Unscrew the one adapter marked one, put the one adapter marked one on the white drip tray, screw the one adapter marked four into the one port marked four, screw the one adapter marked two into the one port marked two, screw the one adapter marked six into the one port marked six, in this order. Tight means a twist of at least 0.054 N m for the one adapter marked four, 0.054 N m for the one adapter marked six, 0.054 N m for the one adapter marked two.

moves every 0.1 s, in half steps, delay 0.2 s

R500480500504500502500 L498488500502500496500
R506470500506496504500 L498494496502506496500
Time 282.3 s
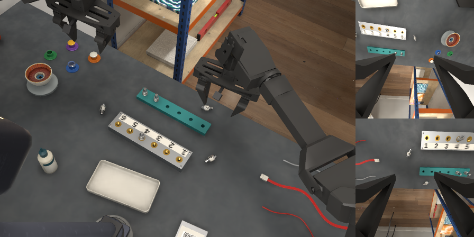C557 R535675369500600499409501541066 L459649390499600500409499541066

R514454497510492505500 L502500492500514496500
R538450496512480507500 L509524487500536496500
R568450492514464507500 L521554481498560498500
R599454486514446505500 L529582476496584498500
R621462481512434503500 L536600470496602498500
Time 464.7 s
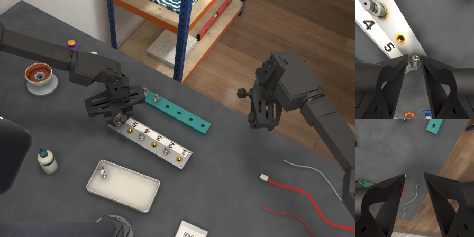C557 R556678363503600505510495599033 L472715381498600493417495445022

L504488502502360506489
L504488502502398504500
L504488502502448500500
L504488500500520496500
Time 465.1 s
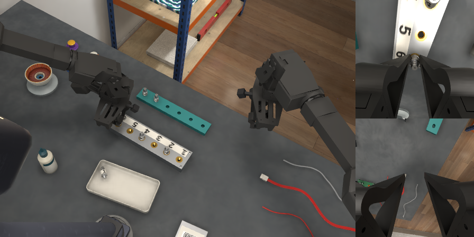C557 R556678363503600505510495599033 L472715381498600493483493402015

L504488500500582492500
L504488500499624488490
L504488502499642486500
L504490502499648486500
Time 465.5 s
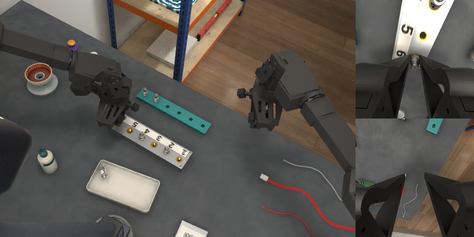C557 R556678363503600505510495599033 L472715381498600493472493404015

L504490502499648486500
L504488502499648486500
L506488502499646486500
L506488502499648486500
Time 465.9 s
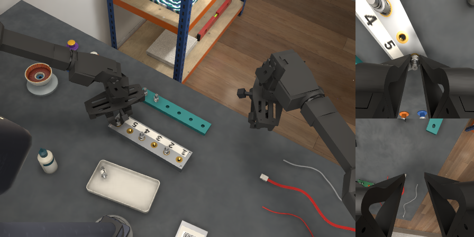C557 R556678363503600505510495599033 L472715381498600493410495456015

L506488502499646486500
L506488502499648486500
L506488502499648486500
L506488502499648486500
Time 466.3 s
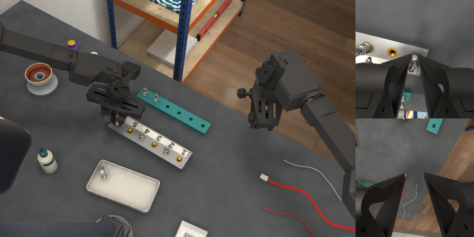C557 R556678363503600505510495599033 L472715381498600493407501536015

L508488502499648486500
L508488502499648486500
L508488502499648486500
L508488502499648486500
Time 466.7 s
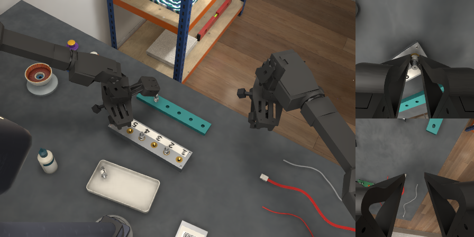C557 R556678363503600505510495599033 L472715381498600493464506593015

L508490502497648486500
L508490502497648486500
L508490502497648486500
L508488502499646486500
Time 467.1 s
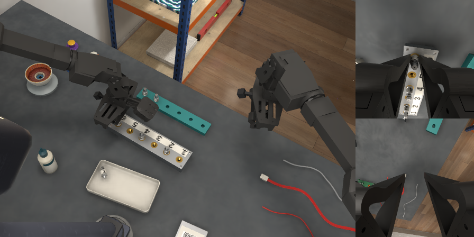C557 R556678363503600505510495599033 L472716381498600493546507589015

L506488500499646486500
L506488500499648486500
L506488500499648486500
L506490500499648486500
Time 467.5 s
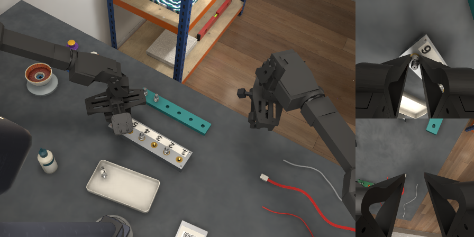C557 R556678363503600505510495599033 L472716381498600493596504526015

L506490500499648488500
L506490498499648488500
L506490498499642488500
L506490498499604490500
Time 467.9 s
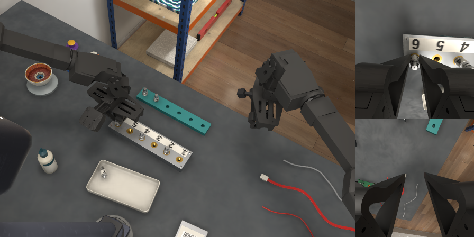C557 R556678363503600505510495599033 L472716381498600493585498447015

hold
hold
hold
L506490500502458500511
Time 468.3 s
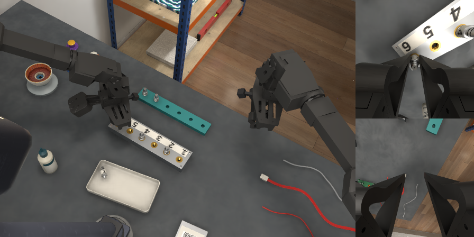C557 R556678363503600505510495599033 L472716381498600493546495411015

L506488500502410504500
L506488500502372506500
L506488500502358506500
L506488500502354506500
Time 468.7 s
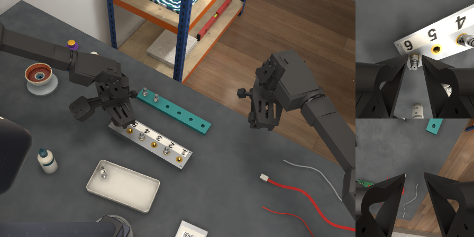C557 R556678363503600505510495599033 L472716381498600493567496426026

L506488500502354506500
L506488500502354506500
L504488500502354506500
L504488500500354506500
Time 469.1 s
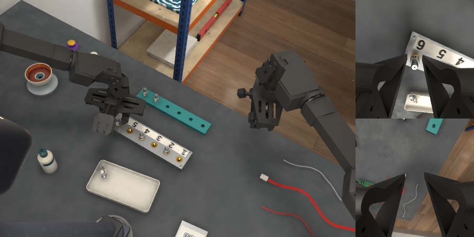C557 R556678363503600505510495599033 L472716381498600493600502498026

L504488500500352506500
L504488500500352506500
L504488502502352506500
L502488502502352506500
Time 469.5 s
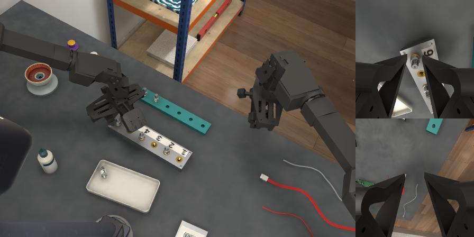C557 R556678363503600505510495599033 L472716381498600493569506572026

L502488502502352506500
L502488502502352506500
L504488504502352506500
L504486504502352506500
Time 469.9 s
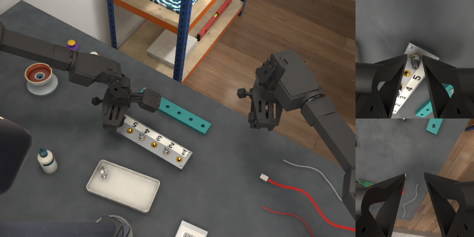C557 R556678363503600505510495599033 L472716381498600493493507600026

L504486504502352506500
L504486504502352506500
L506486502502352506496
L504486502502354506500
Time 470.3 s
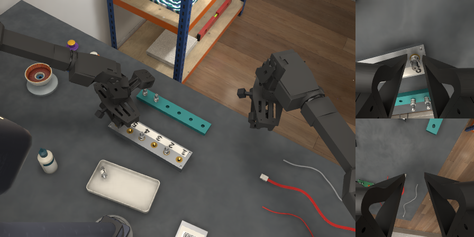C557 R556678363503600505510495599033 L472716381498600493422503562026

L504484502502354506500
L504486502502352506500
L504486502502352506500
L504486502502352506500
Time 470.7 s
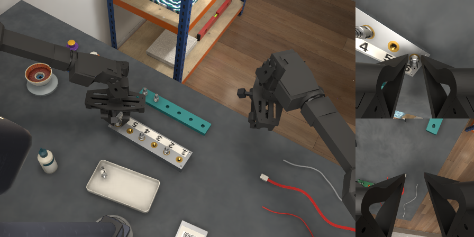C557 R556678363503600505510495599033 L472716381498600493401497485022

L504486500502352506500
L506486502502352506500
L506486502502360506489
L506486502502398502500
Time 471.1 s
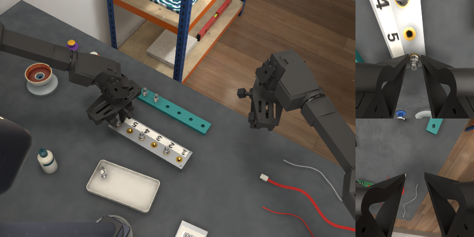C557 R556678363503600505510495599033 L472716381498600493437493423022

L506486500502448500500
L506484498502520494500
L506484498499582490500
L506484498499626488500
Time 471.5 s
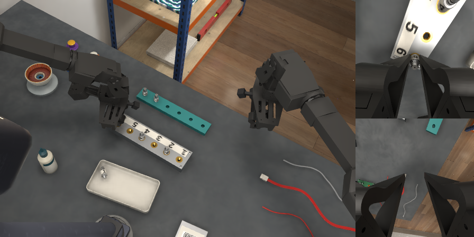C557 R556678363503600505510495599033 L472716381498600493494493400015

L506486498499644486490
L506486498499646486500
L506486498499648486500
L506486498499648486500
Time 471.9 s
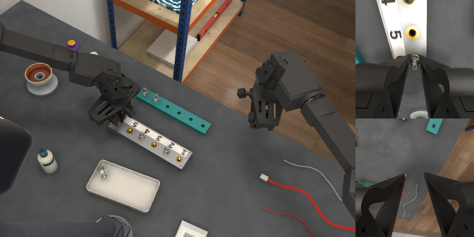C557 R556678363503600505510495599033 L472716381498600493435494424015

L504486498499648486500
L504486498499648486500
L504486498497648486500
L504486498497648486500
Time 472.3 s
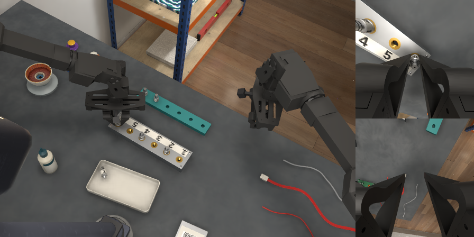C557 R556678363503600505510495599033 L472716381498600494400498497015

L504486498497648486500
L504486498499648488500
L504486498499648488500
L504486498499648488500
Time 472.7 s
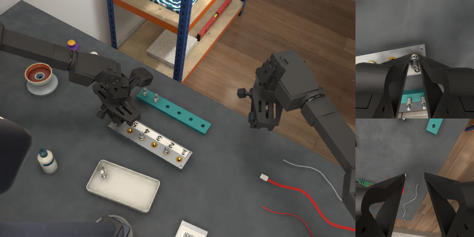C557 R556678363503600505510495599033 L472716381499600493430504572015

L504486500499650488500
L504486500499650488500
L504484500499650488500
L504484500499648488500
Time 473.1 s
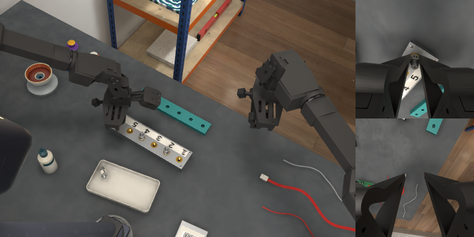C557 R556678363503600505510495599033 L472716381499600493506507600015

L504484500499648488500
L504484500499648488500
L504484500499650488500
L504484500499650488500
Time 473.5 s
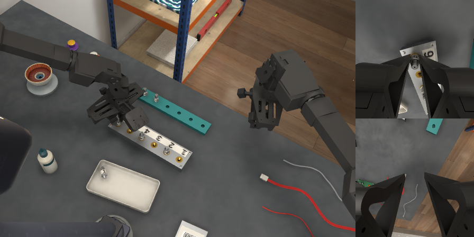C557 R556678363503600505510495599033 L472716381499600493578505562015

L504486500499648488500
L504486500499648488500
L506486500499648486500
L506486500499650486500
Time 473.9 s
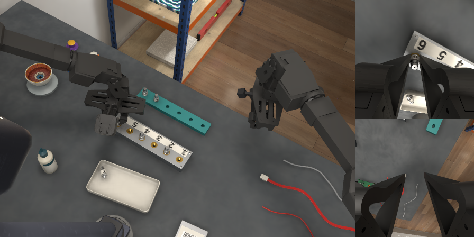C557 R556678363503600505510495599033 L472716381498600493599501484015

L506486500499642486500
L506484500499602490500
L506484500500558492500
hold
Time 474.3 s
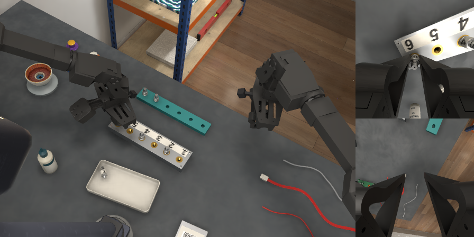C557 R556678363503600505510495599033 L472716381498600493556495417015

hold
L508484500502456498511
L508484500502408502500
L508484500502370504500
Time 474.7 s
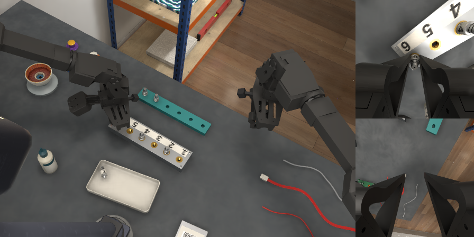C557 R556678363503600505510495599033 L472716381498600493542495410015

L506486500502358506500
L506486500502354506500
L506486500502352506500
L506484502502352506500
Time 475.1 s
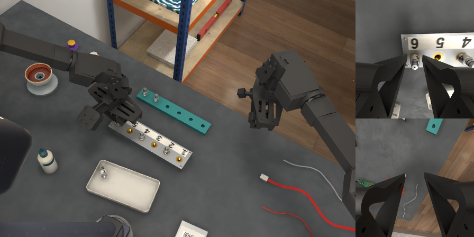C557 R556678363503600505510495599033 L472716381498600493586498448026

L506484502502352506500
L504486502502354506500
L506486502502352506500
L506486502502352506500
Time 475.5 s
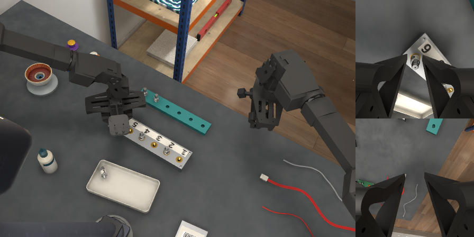C557 R556678363503600505510495599033 L472716381498600493592505538026

L506486502502352506500
L506486502502352506500
L506486502502352506500
L506486500500352506500
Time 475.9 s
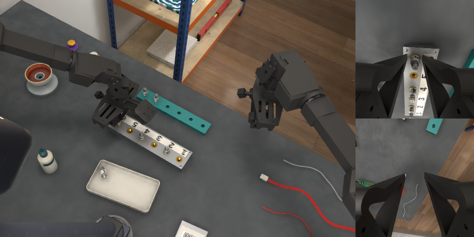C557 R556678363503600505510495599033 L472716381498600493534507594026

L506486500500352506500
L506486500502352506500
L506486502502350506500
L506486502502350506500
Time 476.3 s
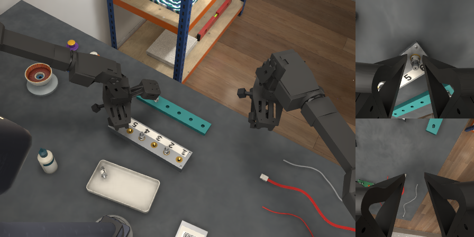C557 R556678363503600505510495599033 L472716381498600493454506589026

L506486502502352506496
L506486502502352506500
L504486502502352506500
L504486502502352506500
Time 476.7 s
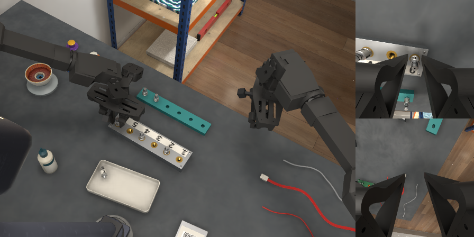C557 R556678363503600505510495599033 L472716381498600493406501535023

L506486502502352506500
L506484502502352506500
L506484502502352506500
L506484502504352506500
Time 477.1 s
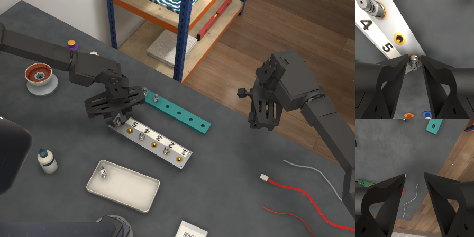C557 R556678363503600505510495599033 L472716381498600493411495454022

L506484504504360506486
L506484504502398502500
L506484504502448498500
L506484502500520494500
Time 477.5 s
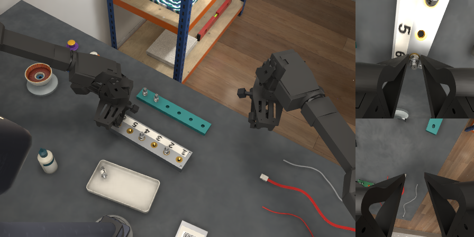C557 R556678363503600505510495599033 L472716381498600493483493402017

L506484502499582490500
L506484502499624486500
L506484500499642486500
L508484500499646486500
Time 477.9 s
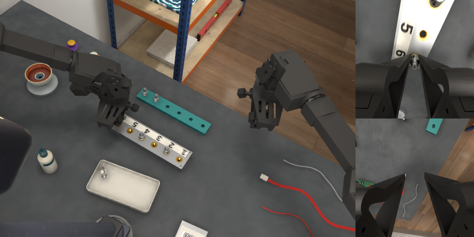C557 R556678363503600505510494599033 L472716381498600493471493404014

L508484500499648486500
L506484500499648486500
L506484500499648486500
L506486500497648486500
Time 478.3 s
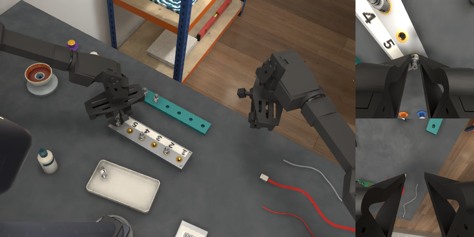C557 R556678363503600505510494599033 L472716381498600494411495455014

L504486500497650486500
L504486500497650486500
L504484498499648486500
L504484498499648486500
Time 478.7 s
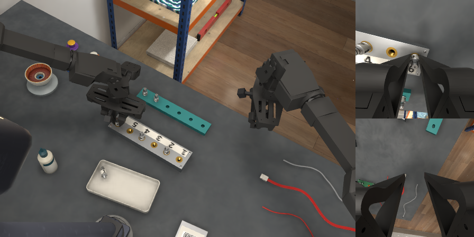C557 R556678363503600505510494599033 L472716381499600493407501537015

L504484498499648488500
L502484498499648488500
L502484498499648488500
L502484498499648488500
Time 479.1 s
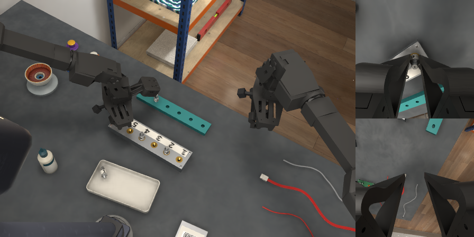C557 R556678363503600505510494599033 L472716381499600493465506593015

L502484498499648488500
L502484500499648488500
L502484500499648488500
L502484500499650488500
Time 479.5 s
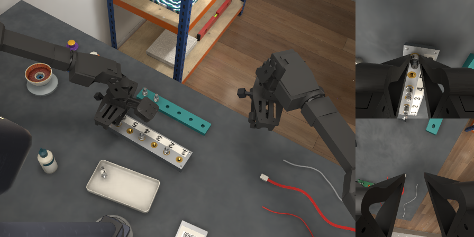C557 R556678363503600505510494599033 L472716381499600493545507589015

L502484502499650488500
L504484502499650488500
L504484502499642488500
L504484502499602490500
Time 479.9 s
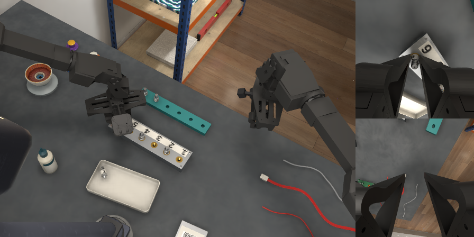C557 R556678363503600505510494599033 L472716381498600493596503526015

L504484502502558492500
hold
hold
L504484502502550492500
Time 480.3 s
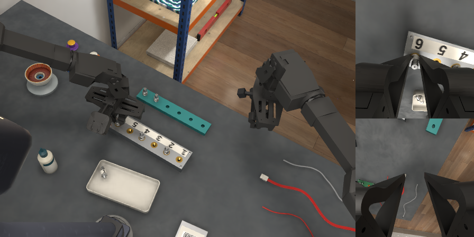C557 R556678363503600505510494599033 L472716381498600493596500474015

L504484502501596490500
L504486502499630488500
L504486500499634488500
L504486500499602490500
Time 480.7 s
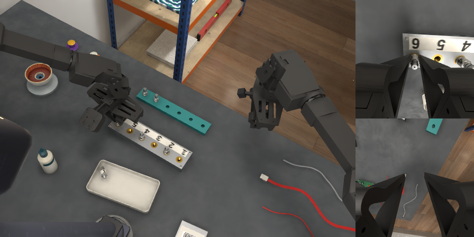C557 R556678363503600505510494599033 L472716381498600493589499455015

L506486500502562492511
hold
L506486500
hold
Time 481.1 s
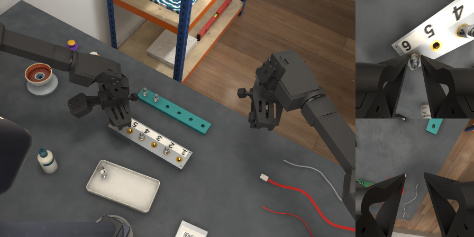C557 R556678363503600505510494599033 L472716381498600493546495411025

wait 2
L508472502502502492504
L510456501
L506434502501498490500
L502410506501492490500
